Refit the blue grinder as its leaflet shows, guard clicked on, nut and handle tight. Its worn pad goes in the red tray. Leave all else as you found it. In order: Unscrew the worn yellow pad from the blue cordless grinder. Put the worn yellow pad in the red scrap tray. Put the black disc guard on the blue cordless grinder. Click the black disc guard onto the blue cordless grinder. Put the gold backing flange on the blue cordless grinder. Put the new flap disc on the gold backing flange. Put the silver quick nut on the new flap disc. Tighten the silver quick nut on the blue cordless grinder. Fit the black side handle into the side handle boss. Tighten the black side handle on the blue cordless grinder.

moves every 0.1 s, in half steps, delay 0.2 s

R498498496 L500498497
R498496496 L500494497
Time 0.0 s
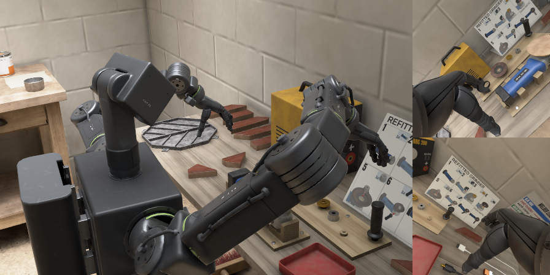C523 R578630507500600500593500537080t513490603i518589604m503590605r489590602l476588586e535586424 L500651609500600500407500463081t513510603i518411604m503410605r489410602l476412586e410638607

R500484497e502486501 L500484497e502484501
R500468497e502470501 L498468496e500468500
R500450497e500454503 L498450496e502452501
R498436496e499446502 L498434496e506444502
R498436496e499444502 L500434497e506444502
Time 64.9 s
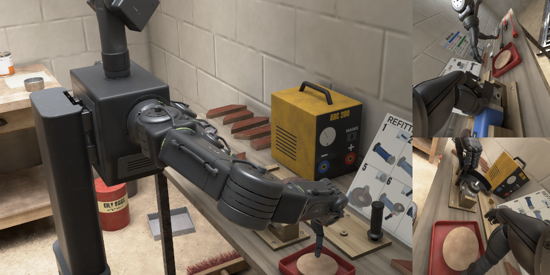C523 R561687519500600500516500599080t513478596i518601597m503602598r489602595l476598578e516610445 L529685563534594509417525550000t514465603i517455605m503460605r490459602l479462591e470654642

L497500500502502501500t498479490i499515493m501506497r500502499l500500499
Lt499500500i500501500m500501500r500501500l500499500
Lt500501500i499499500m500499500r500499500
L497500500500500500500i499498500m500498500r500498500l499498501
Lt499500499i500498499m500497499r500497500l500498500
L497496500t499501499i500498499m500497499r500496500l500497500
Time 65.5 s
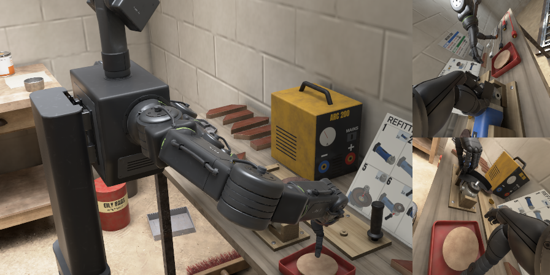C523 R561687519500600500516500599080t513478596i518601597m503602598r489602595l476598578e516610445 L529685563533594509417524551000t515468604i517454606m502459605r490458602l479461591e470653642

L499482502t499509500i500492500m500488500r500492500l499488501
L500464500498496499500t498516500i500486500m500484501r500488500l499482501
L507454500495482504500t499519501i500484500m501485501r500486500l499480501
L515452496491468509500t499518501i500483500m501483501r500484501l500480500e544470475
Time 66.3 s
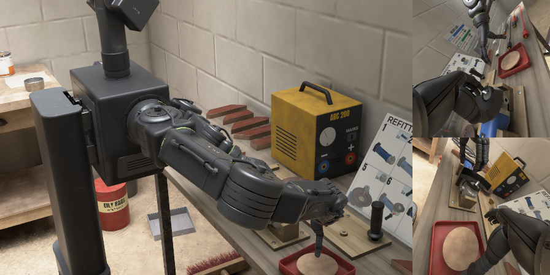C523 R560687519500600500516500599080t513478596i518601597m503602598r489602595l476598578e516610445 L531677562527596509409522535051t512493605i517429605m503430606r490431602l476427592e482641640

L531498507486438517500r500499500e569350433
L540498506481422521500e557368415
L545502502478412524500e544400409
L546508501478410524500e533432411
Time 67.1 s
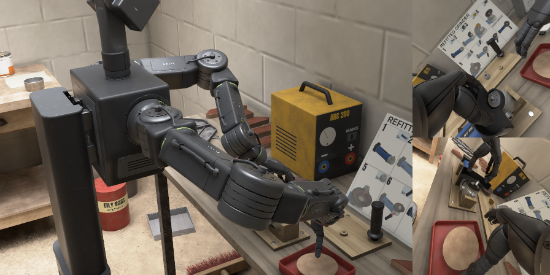C523 R561687518500600500516500599080t513478596i518601597m503602598r489602595l476598578e516610445 L542680562501600501408502461054t512494605i517427605m504427605r490427602l477429593e499608620

hold
hold
hold
hold
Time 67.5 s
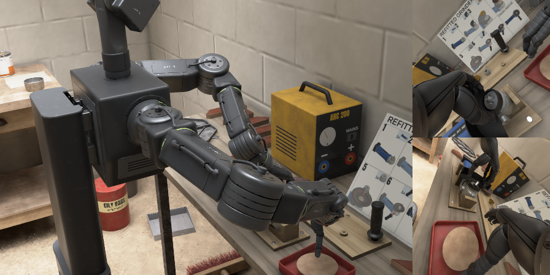C523 R561687519500600500516500599080t513478596i518601597m503602598r489602595l476598578e516610445 L543683562500600500410500456054t512494605i517427605m504427605r490427602l477429593e499611619

hold
L497500500
L497504500
L497508500
L497512500
L497514500e498520499
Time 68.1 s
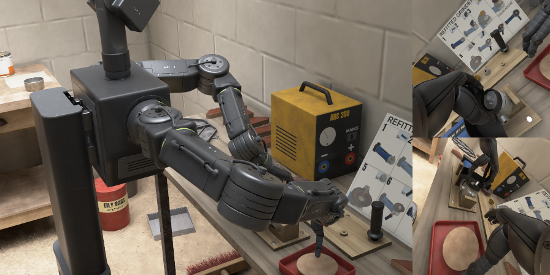C523 R561687519500600500516500599080t513478596i518601597m503602598r489602595l476598578e516610445 L543684562500600500410500456054t512494605i517427605m504427605r490427602l477429593e499611619

L497514500
L496514502
L496518502
L497522500
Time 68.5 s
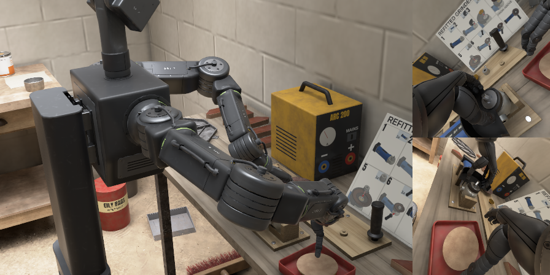C523 R560687519500600500516500599080t513478596i518601597m503602598r489602595l476598578e516610445 L543685562501600500410501456054t512494605i517427605m504427605r490427602l477429593e499613619

L497526500t501500500e498528496
L497530500
L499500502m500500501e500498500
Le501490498
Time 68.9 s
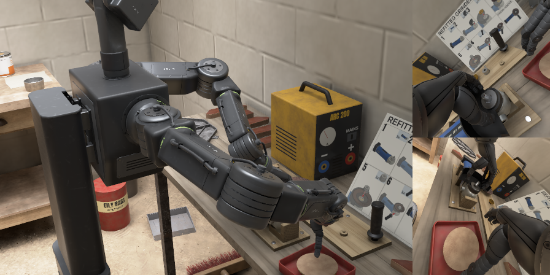C523 R560687519500600500516500599080t513478596i518601597m503602598r489602595l476598578e516610445 L543685562501600500410501456055t512494604i517427605m503427604r490427602l477429593e499615619

Li501501500
L497500500
Lm500499501
Lt502498500i499500500
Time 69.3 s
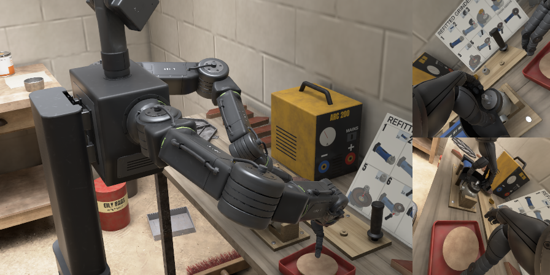C523 R561687519500600500516500599080t513478596i518601597m503602598r489602595l476598578e516610445 L544685562500600500410500456055t512496604i518428605m503429605r490427602l477429593e499613619

Lm500499501
Rt500502502i500497502m500498501r500494502 Lt501499500
Rt502506504i501493505m501495503r500468504l501486509 Lt499500500
Rt501509506i502490507m502491506r501439485l503454508 Ll500497499
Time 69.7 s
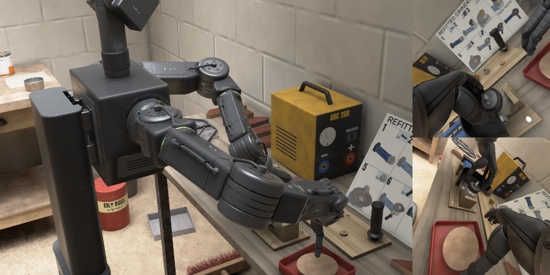C523 R561687519500600500516500599080t513478596i518600597m503602598r489601595l476598578e516610445 L543685562501600500410501456053t514494604i517428605m503428605r490427602l477428593e499613619

Rt501509505i502491505m502490506r502443464l505439486 Lm499498501
Ri501494503r504469459l505454463
Rt499504502r502493476l504483465
Rl501499483
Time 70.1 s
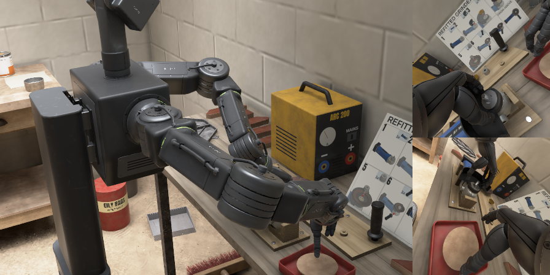C523 R561687519500600500516500599080t514487602i520591604m505592604r491536571l480539578e516610445 L543685562501600500410501456054t513494604i517428605m503428606r490427602l478428592e499613619

Rr500500498l501500497 Lm500498500
Rt499505501i500495501m500494500r500500499l500500498 L496492502t500504500i500496500m500494500r500496500l499494498
Rt500510501i500490501m500489500 L496470502m500493500e502470501
R497488500t500513501i500487500m500487500e502502501 L496438502e502440501
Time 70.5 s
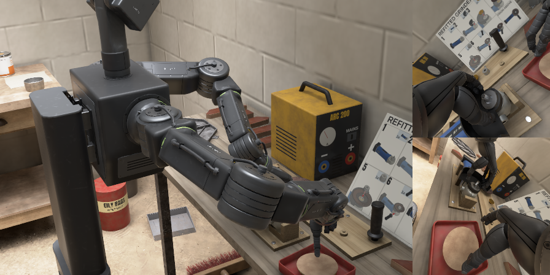C523 R561687519500600500516500599080t513490603i520588605m505588605r492534556l482532552e516610445 L543685562501600500410501456056t513495604i517427605m503426606r490426602l477427592e499613619

R497466500i500489500m500488500 L495406504m500500499e500410500
R497440508500502500500i500495500m500495500 L487396518500506500500
R499414522500506500500t500503498i500497500m500496500 L474408548500518500500
R507414549500512500500t500503498i500498500 L460434582500532500500
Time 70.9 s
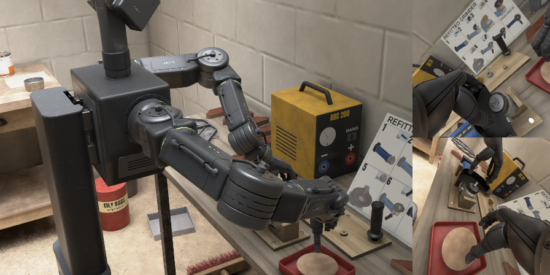C523 R561683519500600500516500599057t513504606i520573605m505574605r492534556l482533550e514610444 L543673563501600500410501456062t513498604i517424605m503423605r490423602l477424591e499602620

R518438589500524500500t500499500i500496500m500496500r500500499 L448462612500542503500
R527466622500534500500t500501500i500499500m500499500 L441482632500548503500
R532486639500538500500 L437494639500550503500
R532494645501540498500 L434498639500552500500e377486651
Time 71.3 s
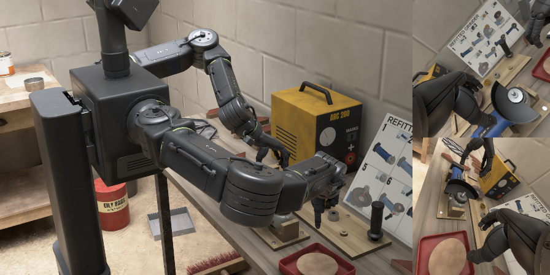C523 R563673527500600500524500597053t513505605i520571605m505571605r492534555l482533550e516608445 L537665575501600500404501472062t513498604i517424605m503423605r490423602l477424591e493595633

R533496648501542498500 L432500638500552500500e362484638
R532496649502542497500 L431500637500552500500e348484623
R532496649502542497500r500500501 L431500637500552503500e339482604
R532498649502542497500e575500643 L431500637500552503500e330490588
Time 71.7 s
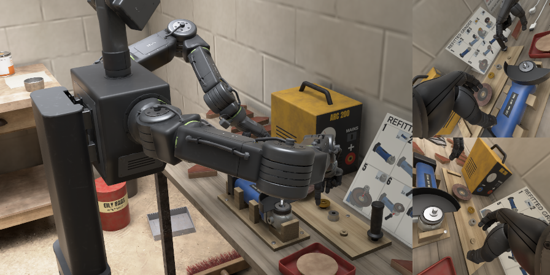C523 R569672553499600499548501588052t513506604i520571605m505571605r492534555l482533550e536605465 L526665600501600500400501503062t513498604i517424605m503423605r490423602l477424591e469591663

R533500651501542498500e564504653 L432498638499552502500e327508572
R531510647501544498500e552512656 L435498635500550500500e334526555
R530530638501548498500e538528659 L441498629498548499500e344544542
R524558615502550497500e522546643 L447498614498542499500e370548526
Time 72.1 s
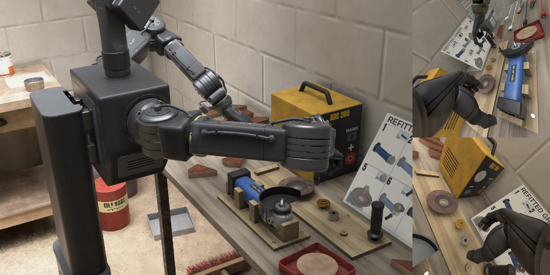C523 R574672573499600499564501577052t513507604i520571605m505571605r492534556l482533550e545605482 L517665619499600500404499528062t513498604i517424605m503423605r490423602l477424591e449591673

R518588579502548497500e509560616 L458498591498534499500
R509600543502540497500 L470498564500526500500
R504592515501530498500 L481500538
R502572501501522498500 L489500519502508501500
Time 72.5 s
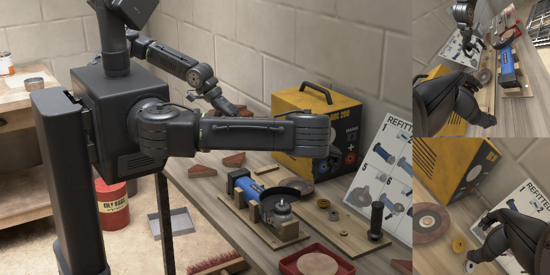C523 R578683592500600500584501555052t513507604i520571605m505571605r492534556l482533550e549613508 L509665638500600500414501550062t513498604i517424605m503423605r490423602l477424591e424598679

R500546497
R498526496 L497498500500502500500
hold
hold
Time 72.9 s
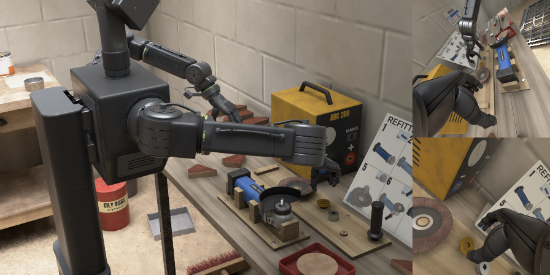C523 R579693593500600500588500547052t513507604i520571605m505571605r492534556l482533550e548619511 L507665641500600500416500554062t513498604i517424605m503423605r490423602l477424591e422599679

hold
hold
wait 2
R500498497
R499498494 L499498494
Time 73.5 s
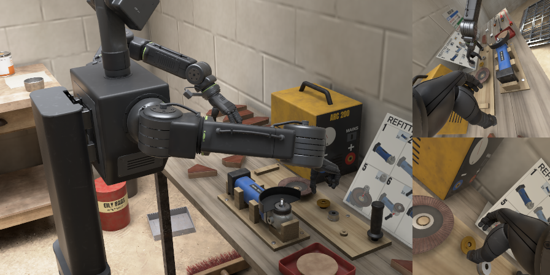C523 R579693593500600500588500547052t513507604i520571605m505571605r492534556l482533550e548620512 L507665641500600500416500554062t513498604i517424605m503423605r490423602l477424591e422599679

hold
hold
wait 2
R500514497
R499530494500502500500
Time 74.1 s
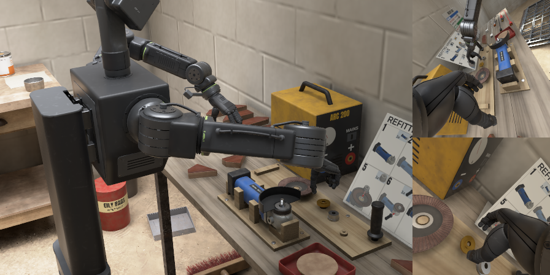C523 R579693592500600500588500547052t513507604i520571605m505571605r492534556l482533550e548620511 L507665640500600500416500554062t513498604i517424605m503423605r490423602l477424591e422599679

R499546494
R499552494
R498548496
R498536496e495518514
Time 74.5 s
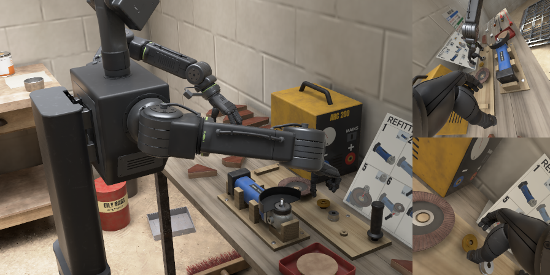C523 R579698592500600500589500546052t513507604i520571605m505571605r492534556l482533550e548623512 L507665640500600500416500554062t513498604i517424605m503423605r490423602l477424591e422599679

R497524498
R498512499
hold
hold
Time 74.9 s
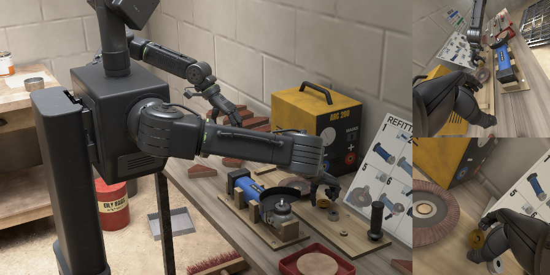C523 R579704591500600500589500546052t513507604i520571605m505571605r492534556l482533550e547625513 L507665640500600500416500554062t513498604i517424605m503423605r490423602l477424591e422599679

hold
Rt499503500i500497500m500497500
Rt499509500i500491500m500492500
Rt500512500i500488500m500488500
Rt500501500i500498500m500498500
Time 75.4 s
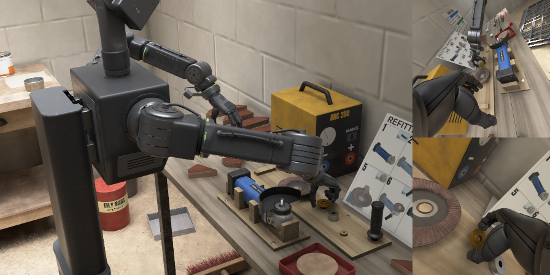C523 R579705592500600500589500546049t513508604i520569605m505570605r492534556l482533550e547626514 L507665640500600500416500554062t513498604i517424605m503423605r490423602l477424591e422599679

Rt501506499i500498499m500498499r500500499l501500499
Rt501512498i500496499m500495498r500500497l501500498
Rt501519496i499491499m500491498
Rt501516497r500500497l501500498
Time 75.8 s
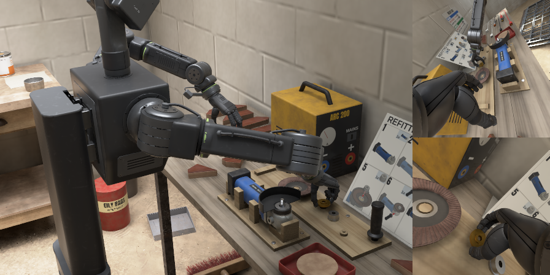C523 R579705592500600500589500546034t513516604i520562605m505563605r492534555l482533550e547626514 L507665640500600500416500554062t513498604i517424605m503423605r490423602l477424591e422599679

Rt500513497m500491498l501500498
Rt500510498i499495499m500492498r500500498l500500498
Rr500500498l500500498
Rt501511498r500500498l500500498
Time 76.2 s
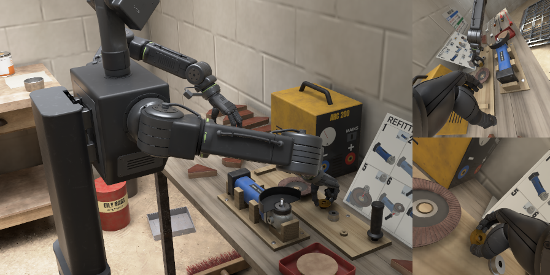C523 R579704592500600500589500546031t513518604i520560605m506563605r492534552l483533547e547626514 L507665640500600500416500554062t513498604i517424605m503423605r490423602l477424591e422599679

Rr500500498
hold
R500494497r500501498l500501499
R500486497
R500478497
R497462498
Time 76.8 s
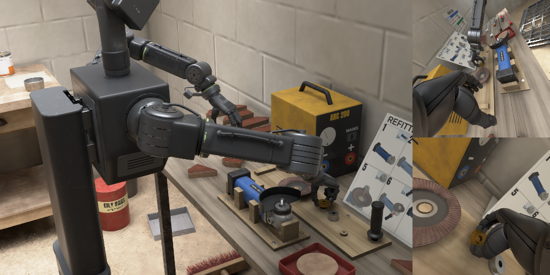C523 R579704592500600500589500546031t513517604i519560605m506562605r492534549l482533544e547625513 L507665640500600500416500554062t513498604i517424605m503423605r490423602l477424591e422599679

R497444498r499501499l500501499
R498420499
R500398497e511440481
R493382493t500513497i500495499r500501499
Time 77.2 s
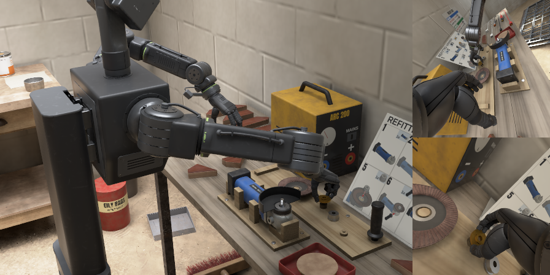C523 R579698592500600500589500546031t513517604i519560605m506562605r492535548l482534544e548622511 L507665640500600500416500554062t513498604i517424605m503423605r490423602l477424591e422599679

R483376486t500514497i500494499m499492498
R463386469t501516497i500493499m499491498
R441408449t501517496e499446436
R420438429t501518496i499492498m500489497
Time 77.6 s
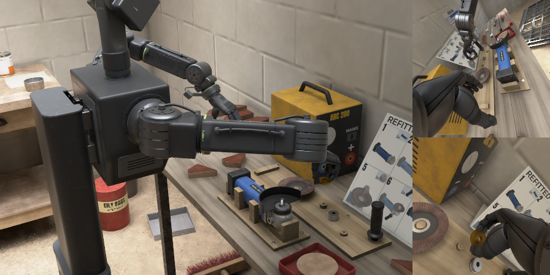C523 R578680591501600500589499546031t512517604i520560605m505562605r492536547l482535543e549611506 L507665640500600500416500554062t513498604i517424605m503423605r490423602l477424591e422599679

R407466417
R400484413
R397494410e482498424
R400498413e480502427
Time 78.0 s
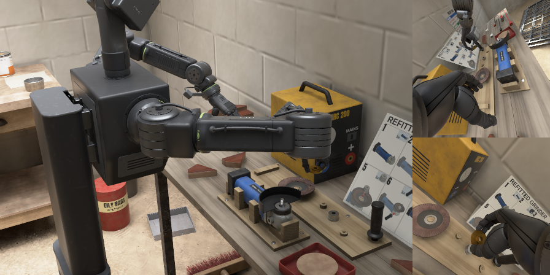C523 R565670580501600501589499546029t513518604i520558605m505562605r492536547l482535543e548607493 L507665640500600500416500554062t513498604i517424605m503423605r490423602l477424591e422599679

R405500419e480500437
R419504431e485492452
R438508446e487486466
R459512464
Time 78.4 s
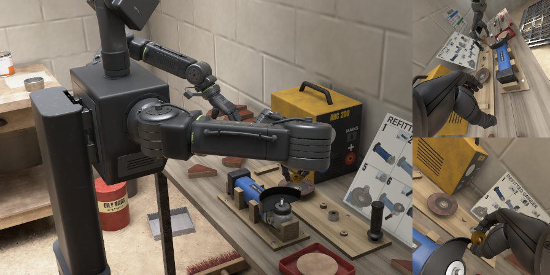C523 R550670567501600501589499546029t513518604i520558605m505562605r492536547l482535543e545607482 L507665640500600500416500554062t513498604i517424605m503423605r490423602l477424591e422599679

R478512479
R490510490t501515496i499496499m500490497
Rt501512498i499497500m500491498
R497502498
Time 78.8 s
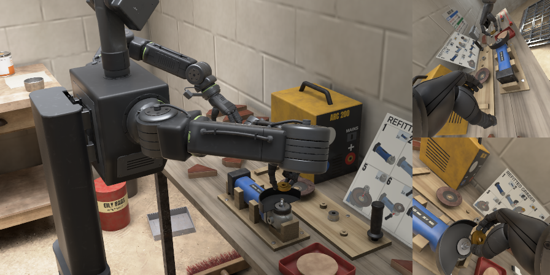C523 R544671561501600500589499546029t513518604i520558605m505562605r492536547l482535543e544606480 L507665640500600500416500554062t513498604i517424605m503423605r490423602l477424591e422599679

Ri499496499
hold
hold
R496512502497500498500
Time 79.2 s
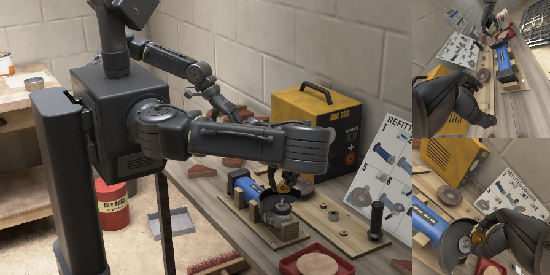C523 R544672561500600500589500546030t513518605i520558605m505562606r492536547l482535543e544606480 L507665640500600500416500554062t513498604i517424605m503423605r490423602l477424591e422599679

R495524504495500494500
R495532504
R498534503
R497530500
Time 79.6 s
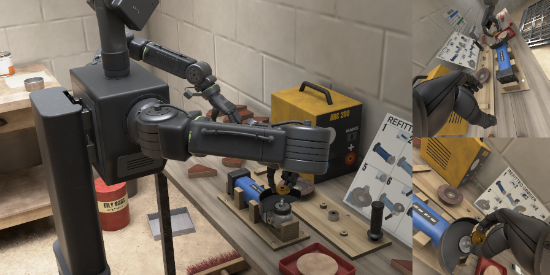C523 R543674561502600498589499546030t513518605i520558605m505562606r492536547l482535543e545608483 L507665640500600500416500554062t513498604i517424605m503423605r490423602l477424591e422599679

R498522499498500499500
R498512499
R498506499
hold
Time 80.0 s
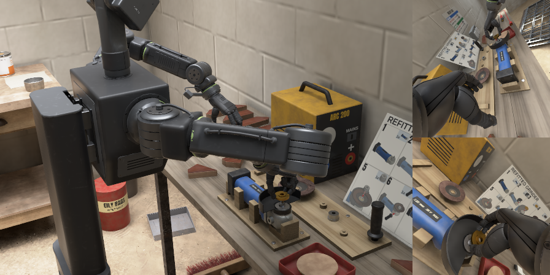C523 R543679562503600497589499546030t513518605i520558605m505562606r492536547l482535543e545610484 L507665640500600500416500554062t513498604i517424605m503423605r490423602l477424591e422599679

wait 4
R498500499
R498502499
R498504499
R498508499
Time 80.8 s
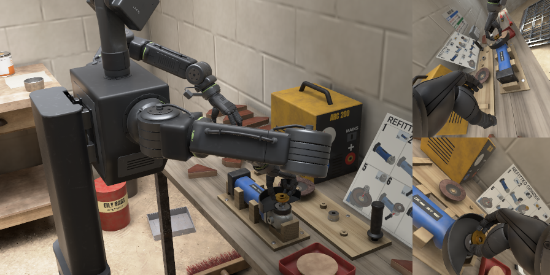C523 R543680562503600497589499546030t513518605i520558605m505562606r492536547l482535543e546611485 L507665640500600500416500554062t513498604i517424605m503423605r490423602l477424591e422599679

R498510499t499513497
R498510499
R498510499
R498512499
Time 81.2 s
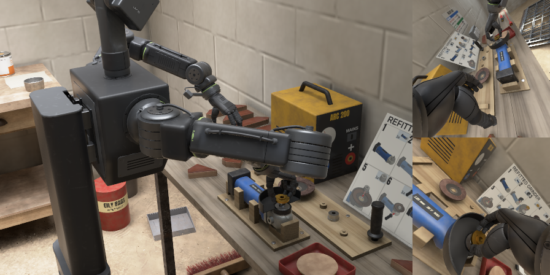C523 R543681562503600497589499546030t512518605i520558605m505562606r492536547l482535543e546612485 L507665640500600500416500554062t513498604i517424605m503423605r490423602l477424591e422599679

R498512499
R498512499
R500510497
R500508497e502496504
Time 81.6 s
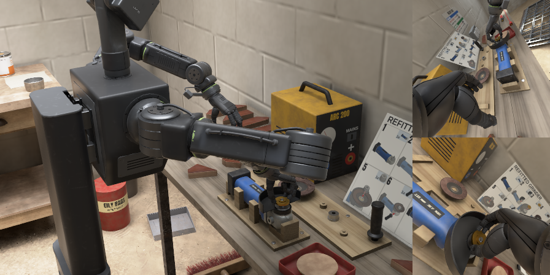C523 R543683562503600497589499546030t512518605i520558605m505562606r492536547l482535543e546613485 L507665640500600500416500554062t513498604i517424605m503423605r490423602l477424591e422599679

Re502494504
hold
Rt501512498i500497500m500491497
Rt502514497i499496500m500490497
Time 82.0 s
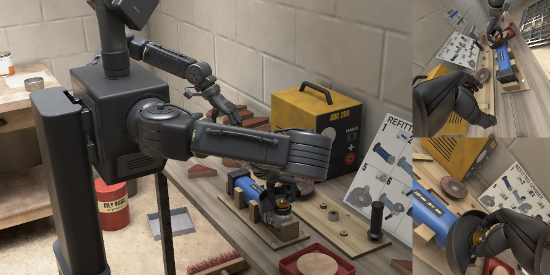C523 R544684562503600497589499546029t512518604i520558605m505562606r492536547l482535543e546612486 L507665640500600500416500554062t513498604i517424605m503423605r490423602l477424591e422599679

Rt502516496i499495499m500489496
Rt501508498i500498499m500494498
Rt499500500i500500499m500500501
Rt499499500i500501500m500501500
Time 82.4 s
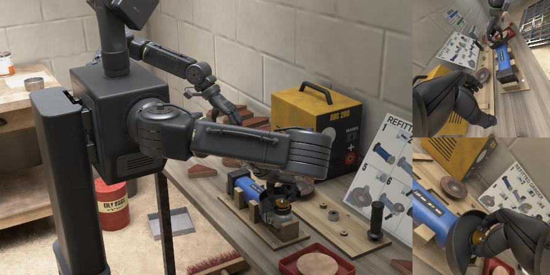C523 R544684562503600497589499546030t512517604i520558605m505562605r492536547l482535543e546612486 L507665640500600500416500554062t513498604i517424605m503423605r490423602l477424591e422599679

R497500498t500499500i500502500m500502500
Rt500498500i500503500m500502499
Rt500497500i500503500m500503500
Rt500493500i500508500m500507500r500499503l500500501
Ri500508500m500505500l500498505
Rr500499506
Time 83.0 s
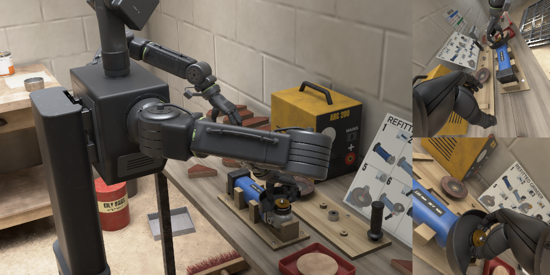C523 R543684562503600497589499546040t512513605i520564605m505567606r492536548l482535543e546613486 L507665640500600500416500554062t513498604i517424605m503423605r490423602l477424591e422599679

Rt501499500r500499504l500499502
R498496499r500500503l500500501
R498494499r500500502l501500501
R498488499
